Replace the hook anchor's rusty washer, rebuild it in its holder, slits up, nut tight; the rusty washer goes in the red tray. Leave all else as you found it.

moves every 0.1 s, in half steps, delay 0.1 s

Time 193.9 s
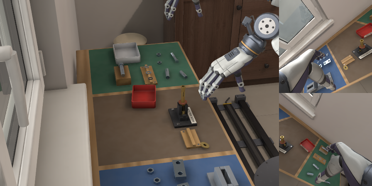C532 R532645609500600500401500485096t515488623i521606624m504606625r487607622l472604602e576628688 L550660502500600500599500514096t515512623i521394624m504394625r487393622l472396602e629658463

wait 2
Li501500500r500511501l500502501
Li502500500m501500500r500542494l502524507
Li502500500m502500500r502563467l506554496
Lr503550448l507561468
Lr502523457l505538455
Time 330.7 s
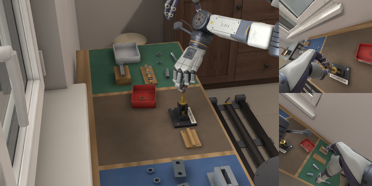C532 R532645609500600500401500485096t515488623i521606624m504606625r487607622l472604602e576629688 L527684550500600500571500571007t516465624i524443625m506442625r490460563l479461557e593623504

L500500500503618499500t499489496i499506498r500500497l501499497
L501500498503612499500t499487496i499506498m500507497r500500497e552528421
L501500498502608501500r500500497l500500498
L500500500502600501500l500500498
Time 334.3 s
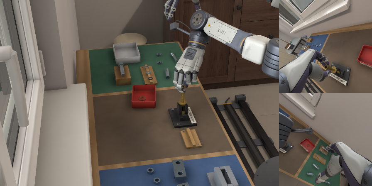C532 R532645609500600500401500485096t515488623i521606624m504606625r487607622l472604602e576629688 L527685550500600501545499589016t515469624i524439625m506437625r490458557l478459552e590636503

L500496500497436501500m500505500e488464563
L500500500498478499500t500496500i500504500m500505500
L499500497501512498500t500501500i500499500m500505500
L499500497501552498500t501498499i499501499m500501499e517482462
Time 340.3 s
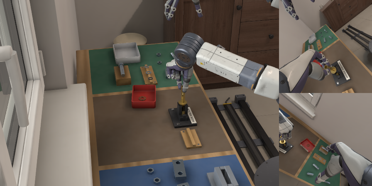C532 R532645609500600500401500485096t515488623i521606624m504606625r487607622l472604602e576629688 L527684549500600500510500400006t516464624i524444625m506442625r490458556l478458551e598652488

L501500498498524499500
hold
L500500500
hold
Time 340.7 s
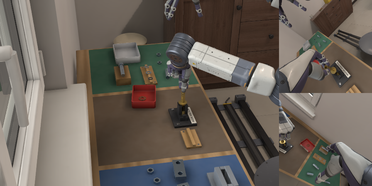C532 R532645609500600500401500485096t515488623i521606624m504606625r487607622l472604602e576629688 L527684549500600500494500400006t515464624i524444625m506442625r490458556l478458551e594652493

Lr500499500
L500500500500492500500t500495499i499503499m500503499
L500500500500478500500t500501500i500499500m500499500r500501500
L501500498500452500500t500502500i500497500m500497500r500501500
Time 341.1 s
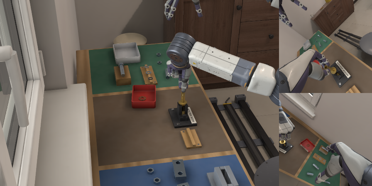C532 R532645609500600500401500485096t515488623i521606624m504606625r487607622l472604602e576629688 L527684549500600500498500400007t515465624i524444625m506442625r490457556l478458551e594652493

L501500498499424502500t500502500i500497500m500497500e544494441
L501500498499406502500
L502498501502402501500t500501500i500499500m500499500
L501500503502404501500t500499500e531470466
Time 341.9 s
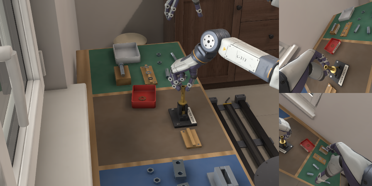C532 R532645609500600500401500485096t515488623i521606624m504606625r487607622l472604602e576628688 L527685549501600500593499463012t515467624i524440625m506439625r490458556l478458551e606645479

L499500502500398500500e463472546
L499498502500410500500t500496500i500505500m500504500r500502510l501503509
L500498500497434501500
L498498499498466499500i500506500m500505500
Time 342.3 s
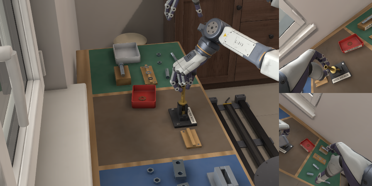C532 R532645609500600500401500485096t515488623i521606624m504606625r487607622l472604602e576629688 L527684550500600501596500528010t515466624i524442626m506440625r490460561l479460555e600640486

L499500497498502499500t501496499i499502499m500501499
L501500498500536500500t502490497i498503498m500503498r500499498l500500498
L501502498501570498500t502485494i498505497m500505496r500500497e534508456
L501502498501592498500t502486495m500506497r500500497l501500497
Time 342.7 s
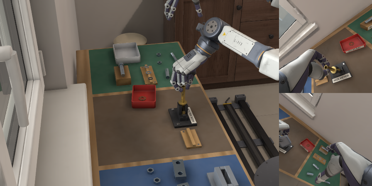C532 R532645609500600500401500485096t515488623i521606624m504606625r487607622l472604602e576629688 L527684550500600500598500520008t515465624i524443625m506441625r490460565l479461558e599640487

L501500498500600500500t501487496i499508498m500507498r500500497l501499497
L500500500502602501500t500488496r500500497
L498500499502600501500i498508497r500500497l500500498
L498500499503598499500i498507497r500500497l500500498
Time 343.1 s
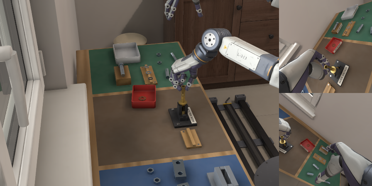C532 R532645609500600500401500485096t515488623i521606624m504606625r487607622l472604602e576629688 L527685549500600499588499453006t516464624i524443626m507441625r490460561l479460555e605644479

L498500499503596499500
L498500499502590501500t499487496r500499497l500499498
L500500500502568501500
L500500500500544500500e483500520
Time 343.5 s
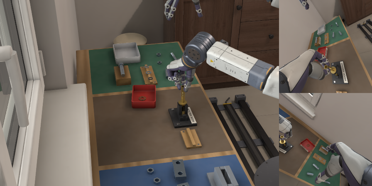C532 R532645609500600500401500485096t515488623i521606624m504606625r487607622l472604602e576629688 L527685549500600500542500409006t516464624i524443625m506442625r490460558l479460552e603650482

L500500500r500499499l500499499
L500500500499506502500
hold
L500500500500500500500t498487495r499498499
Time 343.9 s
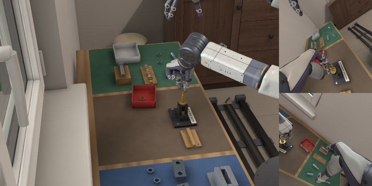C532 R532645609500600500401500485096t515488623i521606624m504606625r487607622l472604602e576629688 L527685549500600500530500405006t516464624i524443625m506442625r490459557l478458551e600650485

hold
hold
L500500500500510500500
L500500500500524500500
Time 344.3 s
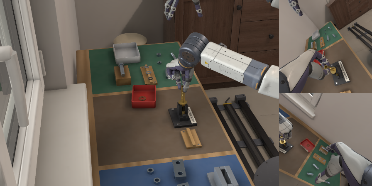C532 R532645609500600500401500485096t515488623i521606624m504606625r487607622l472604602e576629688 L527685549500600500530500404006t515464624i524444625m506442625r490457556l478458551e600650485

L500500500500532500500
L500500500500534500500
L500500500500534500500
L500500500500532500500
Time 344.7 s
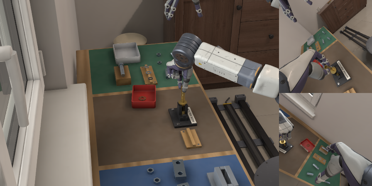C532 R532645609500600500401500485096t515488623i521606624m504606625r487607622l472604602e576629688 L527685549500600500508500400006t516464624i524443625m506442625r490457556l478458551e597651489

L500500500498524499500
hold
hold
L500500500
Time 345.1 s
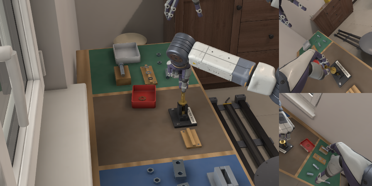C532 R532645609500600500401500485096t515488623i521606624m504606625r487607622l472604602e576629688 L527685549500600500494500400006t516464624i524443625m506442625r490457556l478458551e594651493

Li499506498m499506497
L500500500500496500500t499492497i499504499m500504498
L500500500500484500500t500498500i500501500m500501500
L500500500500464500500t500502500i500499500m501498500
L500500500500432500500t500503500i500496500m500496500e538492448
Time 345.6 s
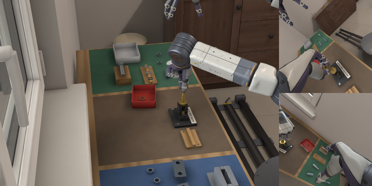C532 R532645609500600500401500485096t515488623i521606624m504606625r487607622l472604602e576629688 L527685549500600500502500400008t516465624i524443626m506441625r490457556l478458551e595652492

L501500498500406500500t500503500
L501498498499398502500t500502500
L502498501501402503500
L501498503502404501500
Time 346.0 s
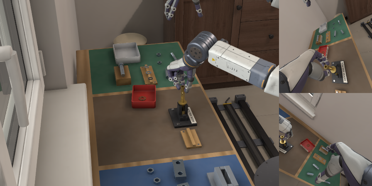C532 R532645609500600500401500485096t515488623i521606624m504606625r487607622l472604602e576629688 L527684549500600499560499420015t516468624i524439626m506437625r490457556l478458551e603649481

L501502503502404501500e508478493
L499500502502412501500t500495500i499506500m500505500r501503510l501503508e491502509
L499498502502434501500
L497500501500462500500i500507499m500505500
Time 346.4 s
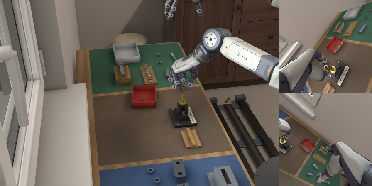C532 R532645609500600500401500485096t515488623i521606624m504606625r487607622l472604602e576629688 L527684549500600500596500470011t515466624i524441626m506440625r490459561l479461555e605645479

L498500499500498500500t500498499i500502499m500501499
L501502498498530499500t501492497i499503498m500503498r499500499l500499499
L501502498501556498500t501486495i498505498m500505497r500500497l501500498
L501500498501572498500t501486495i498507497m499506497r500500497l501500497
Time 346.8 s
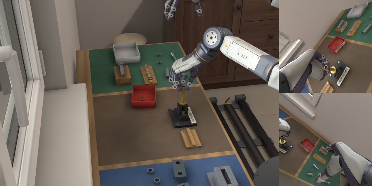C532 R532645609500600500401500485096t515488623i521606624m504606625r487607622l472604602e576629688 L527685550500600499594500467008t515465624i524443625m506441625r490460565l479461558e605647480

L498500499500580500500t501487496r500500497l501500497
L498500499500582500500r500500497
L498500499500582500500t499488496r500500497l500500498
L500500500502574501500t497489496i499508497r500500497l500500498
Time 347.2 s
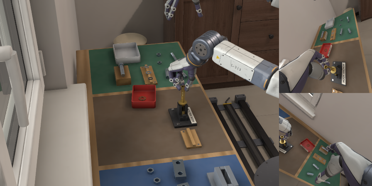C532 R532645609500600500401500485096t515488623i521606624m504606625r487607622l472604602e576629688 L527685549501600500563499422006t518463624i524443625m505442624r490460561l479461555e604651480

L500500500502560501500
L500500500500538500500t495489496r500499497l500499498
L500500500499518502500
hold
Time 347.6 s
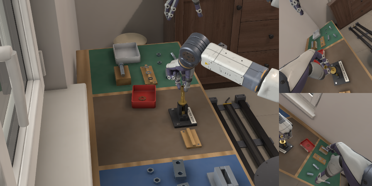C532 R532645609500600500401500485096t515488623i521606624m504606625r487607622l472604602e576629688 L527685549500600500531500405004t519463623i524445625m505442624r491460558l479460553e600654485

Lt494490496i499505499r499499499l500499499
hold
L500500500500502500500
L500500500500512500500t494490496m501506498r500498499l500499499e495494506
L500500500498524499500
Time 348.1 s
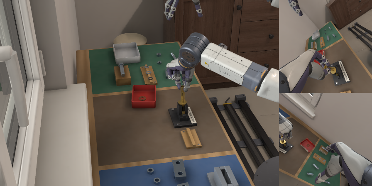C532 R532645609500600500401500485096t515488623i521606624m504606625r487607622l472604602e576629688 L527685549499600500530500405004t518463623i524445625m505441625r490459557l478459551e600654485

L498500499498532499500
L499500502501534498500
L500500500501534498500t494489496
L500500500500534500500
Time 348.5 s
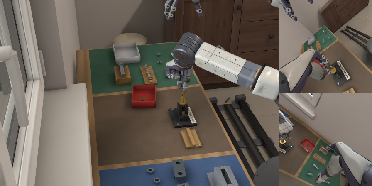C532 R532645609500600500401500485096t515488623i521606624m504606625r487607622l472604602e576629688 L527685549500600500511500401005t517463623i524445625m506442625r490457556l478458551e597653489

L500500500500524500500
hold
hold
Lt494491497i499502499m500506497
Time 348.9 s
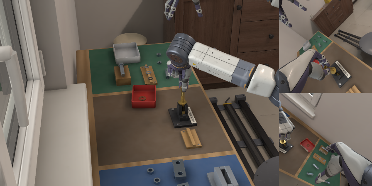C532 R532645609500600500401500485096t515488623i521606624m504606625r487607622l472604602e576629688 L527685549500600500494500400004t517463623i524447625m506441625r490457556l478458551e594653493

Lt498496499i500501500m500503499
Lt500501500i500499500m500499500
Lt500503500i500497500m500497500
Lt499505500i500495500m500495500
Lt498512500i501486500m500490500r500501504l500501503
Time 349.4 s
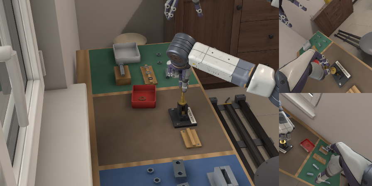C532 R532645609500600500401500485096t515488623i521606624m504606625r487607622l472604602e576629688 L527685549500600500494500400008t518465624i524445625m506439625r490457556l478458551e594653494

Lt498509501i500486500m500493500
Li500491500r500502507l501502506
Ll500501504
Lr500499503l500500503
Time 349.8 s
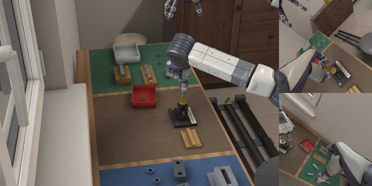C532 R532645609500600500401500485096t515488623i521606624m504606625r487607622l472604602e576629688 L527685549500600500494500400029t515475624i524431625m506431625r490459560l478460554e594653494

Lr500500502l500500502
L500498500r500500502
L500496500
L500486500500488500500r500501501l501500501
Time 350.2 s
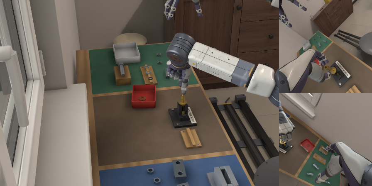C532 R532645609500600500401500485096t515488623i521606624m504606625r487607622l472604602e576629688 L527684549500600500494500400030t515476625i524431625m506431625r490459565l478460558e594653494

L500474500500476500500r500501501
L500456500499466502500
Re500502500 L500440500499464502500l500501501e516464477
L500432500500464500500
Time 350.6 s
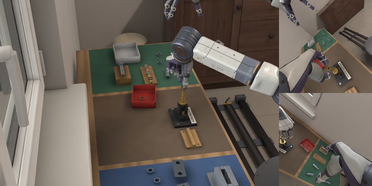C532 R532645609500600500401500485096t515488623i521606624m504606625r487607622l472604602e576629688 L527678549500600500512500401030t515476625i524431625m506431625r490460566l479460559e596651491

L500432500500466500500
L500446500500466500500
L498458499500466500500
L501478498500476500500
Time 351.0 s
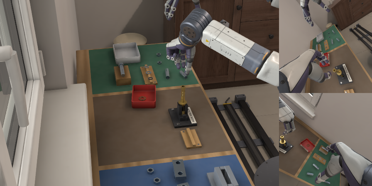C532 R532645609500600500401500485096t515488623i521606624m504606625r487607622l472604602e576629688 L527665549500600500536500407030t515476625i524431625m506431625r490460566l479461560e598644487

L500490500
L500500500500498500500
hold
hold
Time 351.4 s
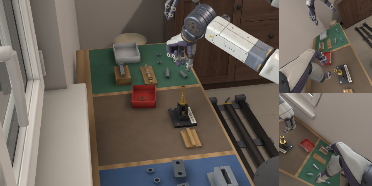C532 R532645609500600500401500485096t515488623i521606624m504606625r487607622l472604602e576629688 L527663549500600500543500410030t515476625i524431625m506431625r490460566l479461560e600642486

hold
hold
hold
hold
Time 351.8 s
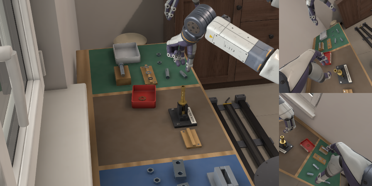C532 R532645609500600500401500485096t515488623i521606624m504606625r487607622l472604602e576629688 L527663549500600500543500410030t515476625i524431625m506431625r490460566l479461560e600642486

hold
hold
hold
hold
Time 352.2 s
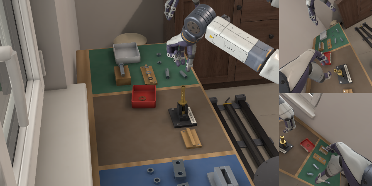C532 R532645609500600500401500485096t515488623i521606624m504606625r487607622l472604602e576629688 L527663549500600500543500410030t515476625i524431625m506431625r490460566l479461560e600642486

done
